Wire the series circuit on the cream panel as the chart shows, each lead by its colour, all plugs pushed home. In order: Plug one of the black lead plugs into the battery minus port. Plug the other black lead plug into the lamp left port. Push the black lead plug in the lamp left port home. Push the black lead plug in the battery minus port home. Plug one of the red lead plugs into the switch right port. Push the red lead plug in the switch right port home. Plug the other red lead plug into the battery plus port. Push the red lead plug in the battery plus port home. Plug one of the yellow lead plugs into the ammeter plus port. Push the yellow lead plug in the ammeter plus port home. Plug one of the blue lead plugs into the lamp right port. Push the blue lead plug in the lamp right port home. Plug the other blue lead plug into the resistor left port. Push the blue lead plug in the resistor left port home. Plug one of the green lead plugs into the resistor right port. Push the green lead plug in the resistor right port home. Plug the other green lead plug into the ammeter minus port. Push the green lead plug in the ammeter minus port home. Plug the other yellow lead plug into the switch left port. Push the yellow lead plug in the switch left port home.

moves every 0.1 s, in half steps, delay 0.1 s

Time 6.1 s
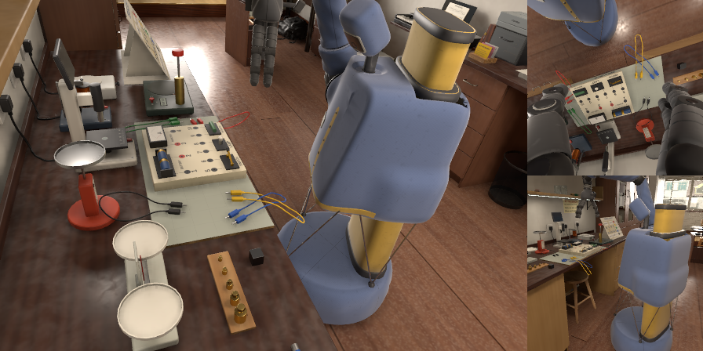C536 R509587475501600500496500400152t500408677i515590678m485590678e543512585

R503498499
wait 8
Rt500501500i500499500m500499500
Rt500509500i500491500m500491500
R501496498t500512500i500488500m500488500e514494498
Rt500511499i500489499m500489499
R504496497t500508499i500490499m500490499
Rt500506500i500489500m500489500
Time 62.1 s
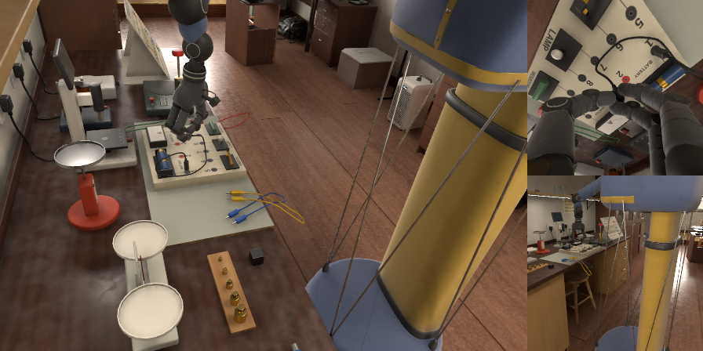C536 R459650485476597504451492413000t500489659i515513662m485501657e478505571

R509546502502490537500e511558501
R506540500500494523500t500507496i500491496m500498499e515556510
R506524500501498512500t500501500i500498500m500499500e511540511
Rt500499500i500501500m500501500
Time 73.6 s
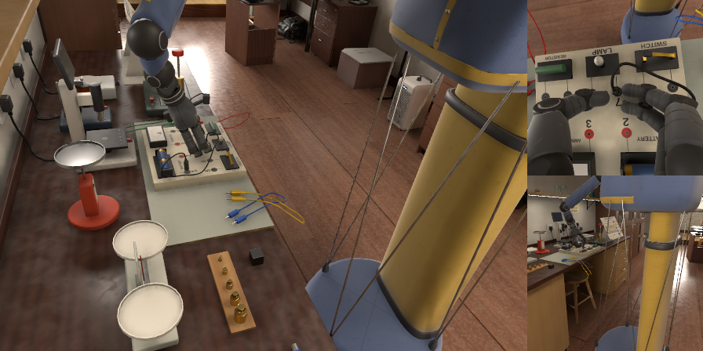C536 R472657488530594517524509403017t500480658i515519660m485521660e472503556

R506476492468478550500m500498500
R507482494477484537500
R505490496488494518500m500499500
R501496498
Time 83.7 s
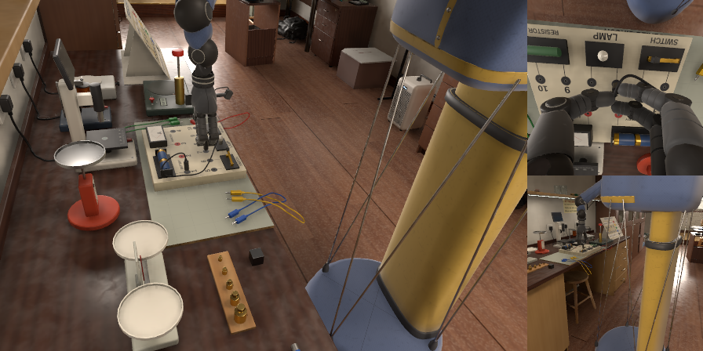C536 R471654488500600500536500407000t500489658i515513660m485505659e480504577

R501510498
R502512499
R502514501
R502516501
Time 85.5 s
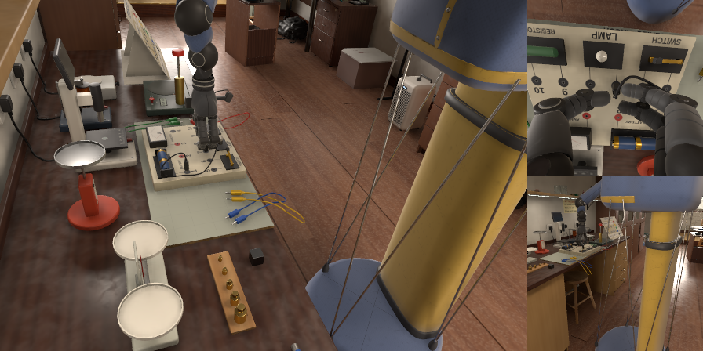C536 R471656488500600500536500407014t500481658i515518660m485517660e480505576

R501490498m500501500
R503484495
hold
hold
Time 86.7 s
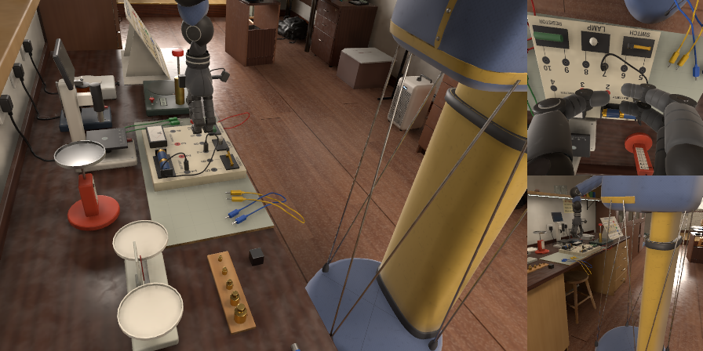C536 R467637475500600500540500409015t500480659i515518660m485518660e475495567

R474536412500492500500
R480548437501494502500
R489540460
R497522482
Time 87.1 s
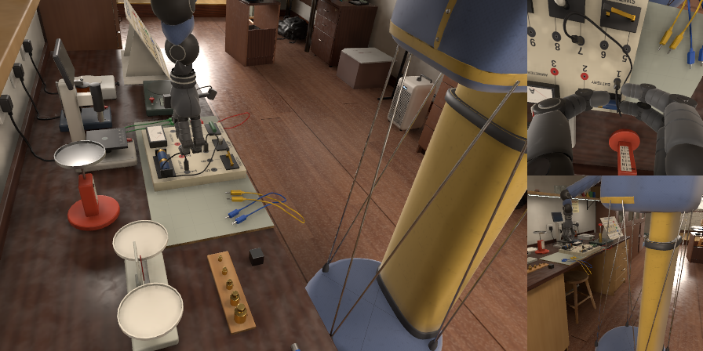C536 R462645460500600501544501410015t500480659i515518660m485518660e471500552

hold
R502498499
hold
hold
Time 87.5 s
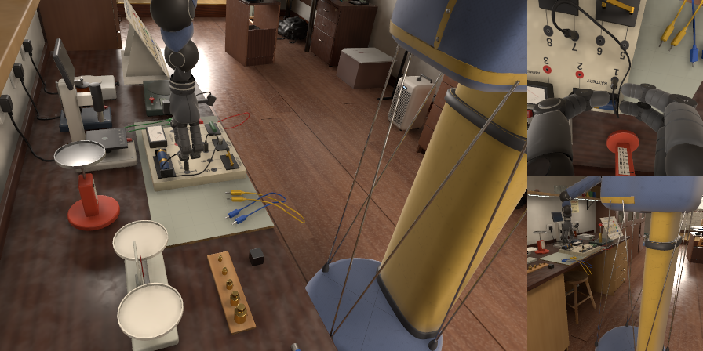C536 R462646460500600500544500410015t500480659i515518660m485518660e471501551

hold
R502512499
R502526499
R500532500
R499528498499500498500
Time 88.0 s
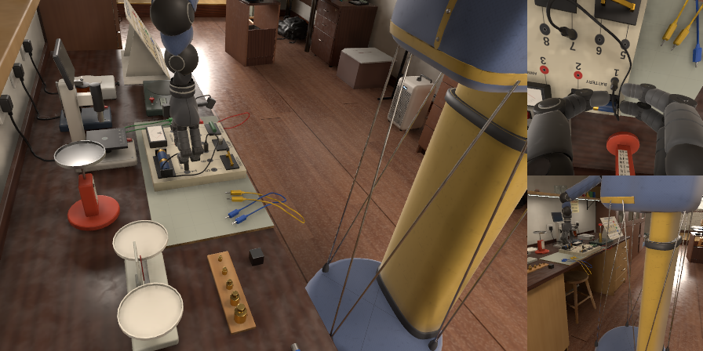C536 R462650460500600500544500410015t500480659i515518660m485518660e471504550

R502516499
hold
hold
hold
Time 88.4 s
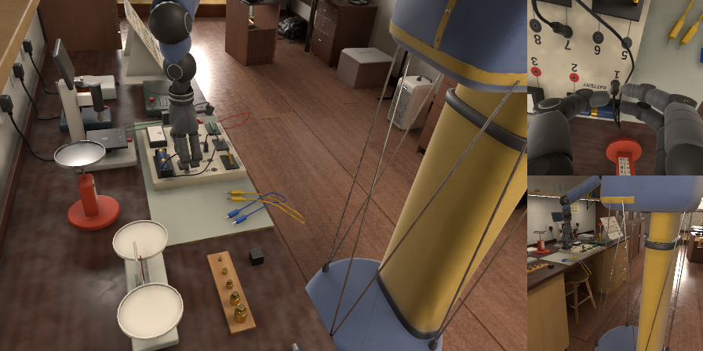C536 R462654460501600500544500410015t500480659i515518660m485518660e471506550

R500498500501524502500e502504506
R499498502500548500500
R499498504500560500500
R500498506500556500500t500504500i500495500m500496500
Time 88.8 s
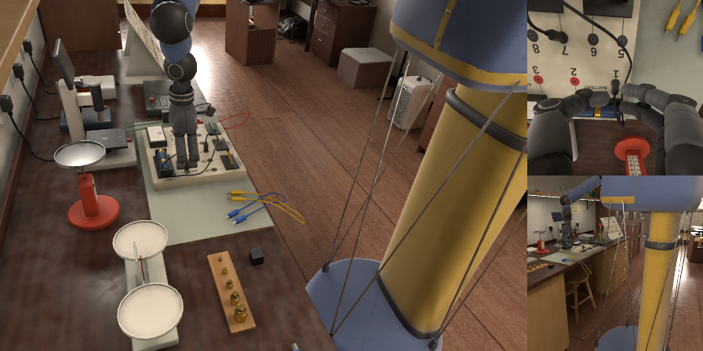C536 R461653460500600500524500403015t500480659i515518660m485518660e472508552

R501500502500536500500t500505500m500495500
R499498498t500505500i500494499m500495500
Rt500504500i500494499m500495500
Rt500503500i500495500m500495500
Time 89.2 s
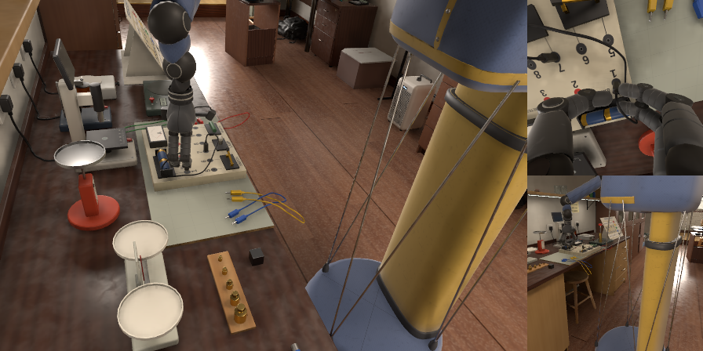C536 R461654461500600500502500400005t500485659i515513660m485513660e473511553

Rt500503500i500495500m500495500
Rt500499500i500500499m500500499
R506500500t500503498i500497499m500498499
R508502500t500504498m500498499e499500498
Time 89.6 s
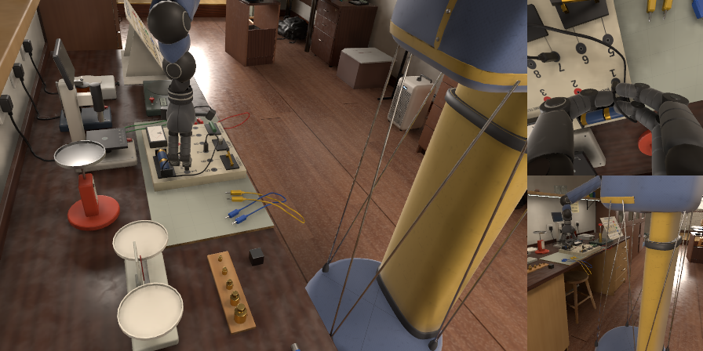C536 R461654461500600500502500400001t500487659i515510660m485509659e473511553

R506504500t500504498i500496499
R504508499t500504498m500498499
R504510499i500495498
R502514499t500505497m500498499
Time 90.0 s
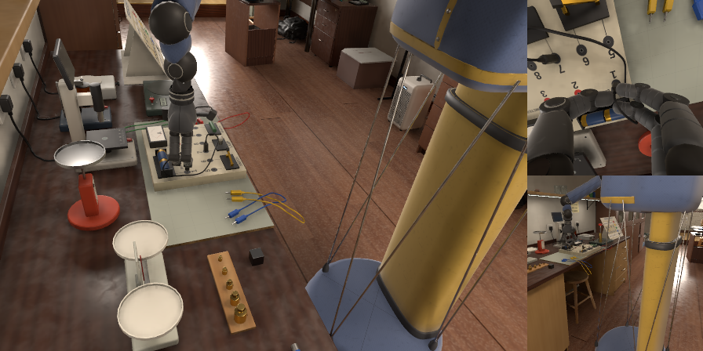C536 R462654461500600500502500400000t500487658i515511660m485507659e472510553

R502516499
R504516499
R504514499t500506497i500493498m500499499
hold
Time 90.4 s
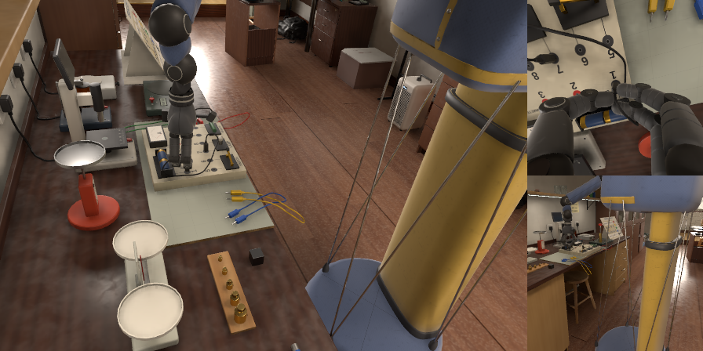C536 R461656461500600500502500400000t500488657i515511659m485505658e473511552

hold
R504502501t500507497i500491498m500498500
R504498501t500506497i500493498
Rt500502499i500497499m500499500
Rt500499499i500500499m500502500
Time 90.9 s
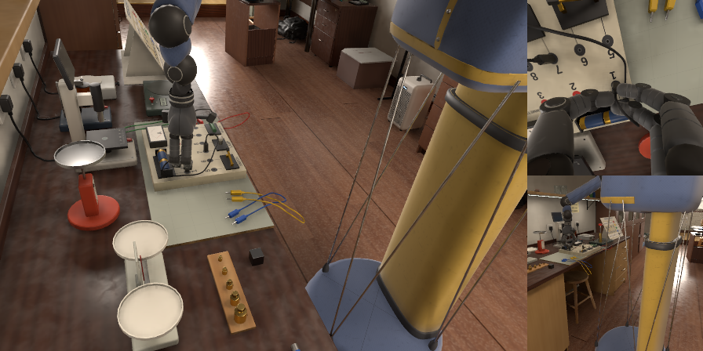C536 R461655461500600500502500400000t500488658i515511660m485504658e473511553

Rt500497499i500502499m500504500
Rt500495500i500504500m500505500
Rt500495500i500505500m500505500
Rt500496501i500507501m500509501
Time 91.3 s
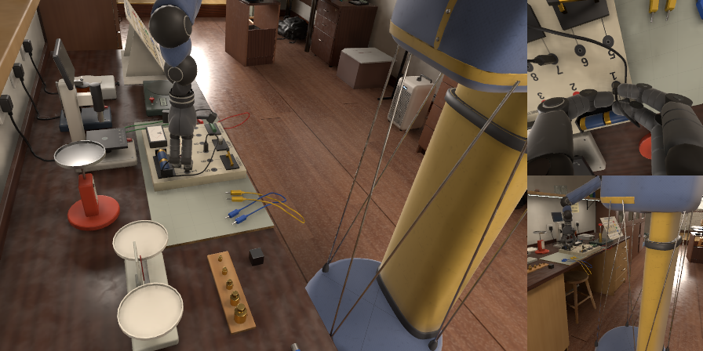C536 R462656461500600500502500400003t500485657i515514659m485508657e473511553

Rt500497501m500508502
Ri500502501m500507502
hold
R501496498t500497500i500501500m500505501
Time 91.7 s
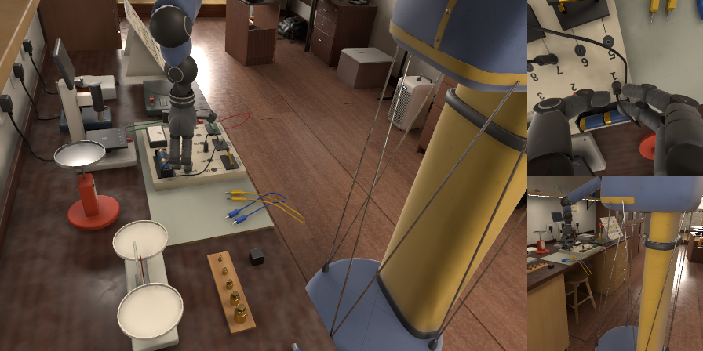C536 R462656461500600500502500400014t500481658i515519660m485516659e473511553

R501490498
R502480499t500496500i500503500m500504500
R502470499t500492500i500508500m500508500
R502462501t500496500i500504500m500503500
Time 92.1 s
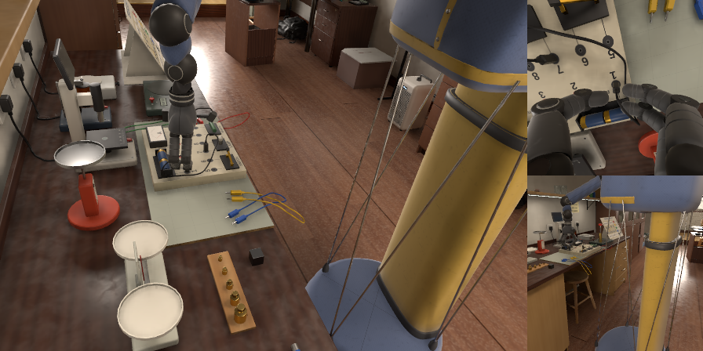C536 R462653461500600500502500400021t500478658i515521660m485521660e473510554

R504448505t500491500i500509500m500509500e499470513
R502438516500502500500t500507500i500496500m500496500e503462524
R503432543502512501500e508458545
R504436574505524505500t500507500i500495500m500495500e516460566
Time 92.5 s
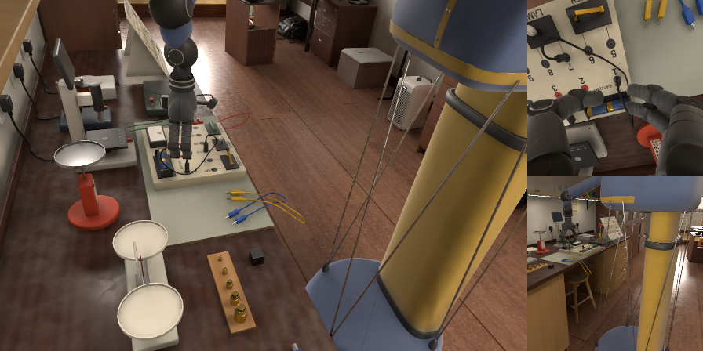C536 R462643464500600500501500400028t500475658i515525660m485525660e473502560

R506458602508538506500t500503500i500495500m500495500e525472582
R504480619509546510500t500498500i500499500m500499500e532486585
R504496628510554512500t500503498i500496498m500495498e537496587
R504498628511560516500t500499500i500499500m500499500e537498583
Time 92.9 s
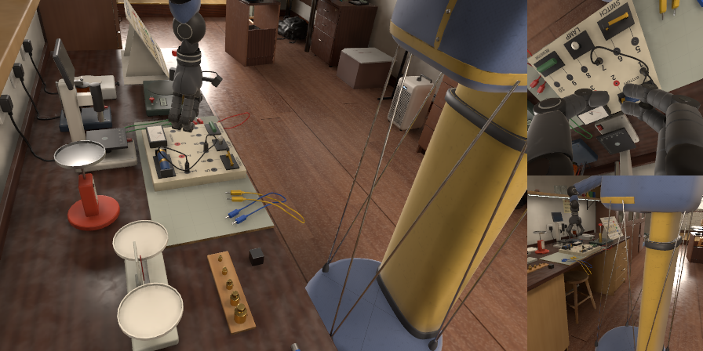C536 R462635486494600506473504404019t500479658i515520660m485520660e480497578

R504498628511562518500t500504498i500495498m500495498e539500581
R504498628509562518500t500500501i500499501m500500501e544504577
R506498627506562521500t500502500i500498500m500498500e550502584
R506502627506560523500t500498501i500502501m500501501e551506579
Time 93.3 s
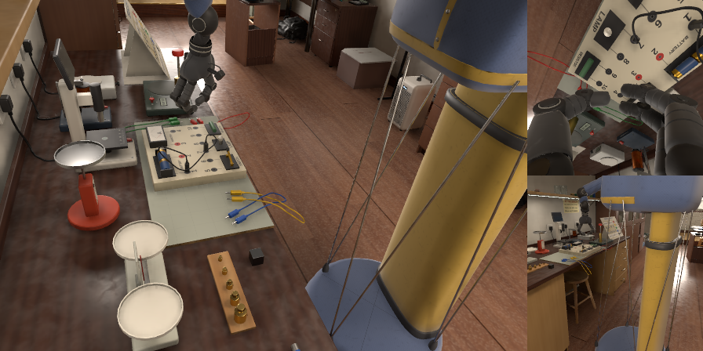C536 R462635513486598516433503425013t500481657i515517659m485517659e489497595

R506518619504554522500t500499501i500501501e551514571
R503534607503548520500e545520556
R503558586503542518500e533536537
R503568563502534516500e523542523
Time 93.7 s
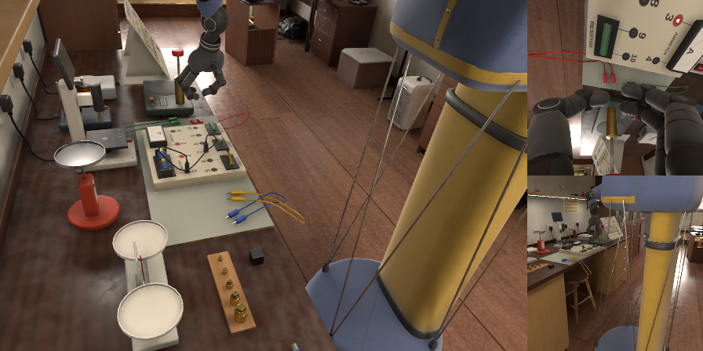C536 R462641538479595525411492456015t500480658i515518660m485518660e498501607

R503566543501522512500e516540512
R502552529500512508500e510526508
R504528513e507516504
R503508503
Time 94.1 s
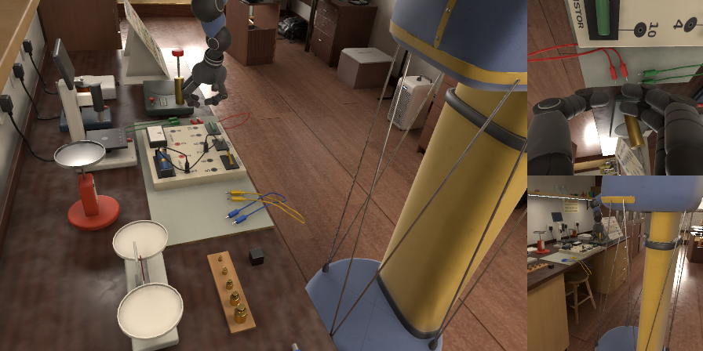C536 R462654547477593529406486469015t500480658i515518660m485518660e500507608

hold
R501496498501500502500
hold
hold
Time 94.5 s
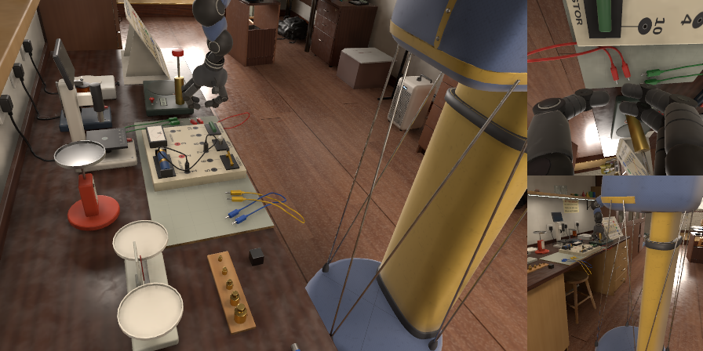C536 R462654547476593529406485469015t500480658i515518660m485518660e500507608

hold
hold
hold
R503496497
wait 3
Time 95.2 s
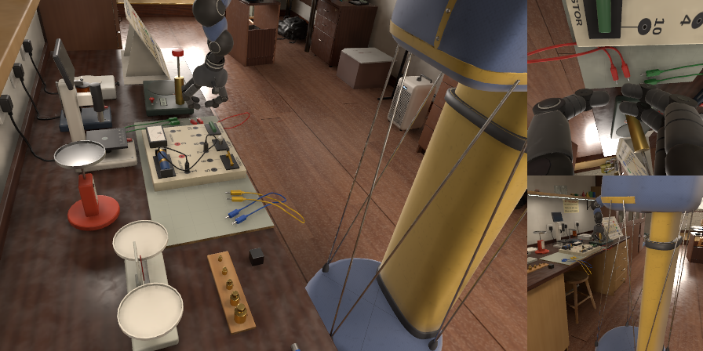C536 R462654547476593529406485469015t500480658i515518660m485518660e500507608

R502516499500508500500
R500536500500514500500
R500548500500518500500
R501548502500518500500
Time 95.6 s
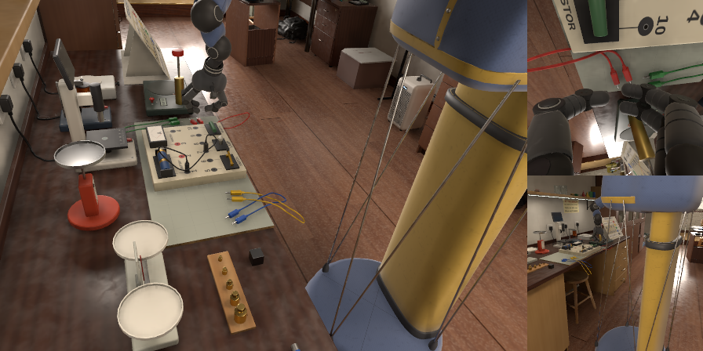C536 R462661547478593531404485477015t500480658i515518660m485518660e498511605

R502538501e493524483
R504526501e498514492
R514510506e506504507
R528504513
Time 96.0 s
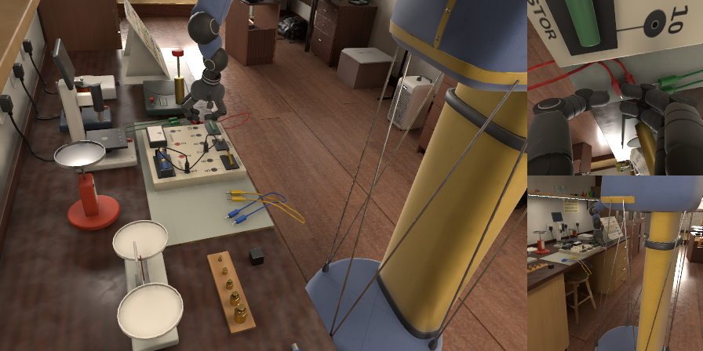C536 R463667548479593531403485482015t500480658i515518659m485518660e498514603

R532502518500500500500
R535502521i500498501
R531498516
R527496513
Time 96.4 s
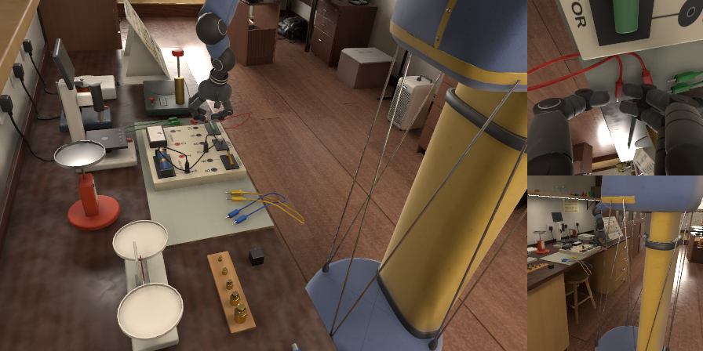C536 R469667552479593531403485482016t500480658i515519660m485518660e501515607

R515496508i500498500
R504494499
hold
hold
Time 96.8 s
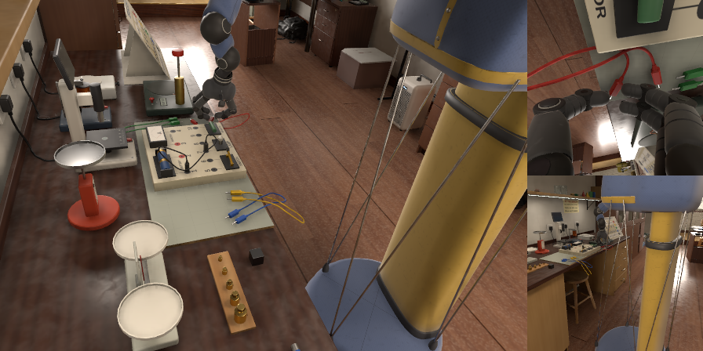C536 R470667553479593531403485482015t500480658i515518660m485518660e502514609

hold
R503492497509468487500e489490489
R503490497517434472500e480484481
R501490496522420467500e490504488
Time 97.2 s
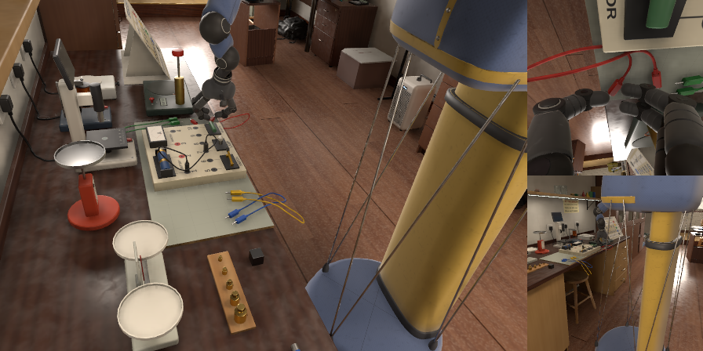C536 R470666553481593532409495460015t500480658i515518660m485518660e500513606

R501492498521420465500e493508491
R503492497520418466500e484494481
R501490496518418466500i500500499e476482473
R501492496517420464500e482492478
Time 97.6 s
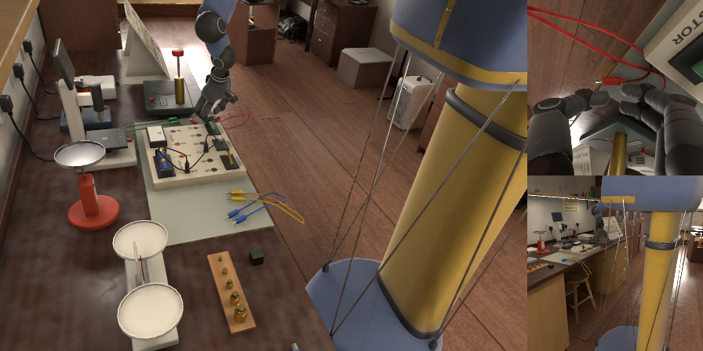C536 R470665552485593535449523417015t500480658i515518660m485518660e497511603

R501492498519420464500e493510490
R501492498517420462500i500501500e492506488
R505494496517418462500e483496478
R507496496517418462500i500502501
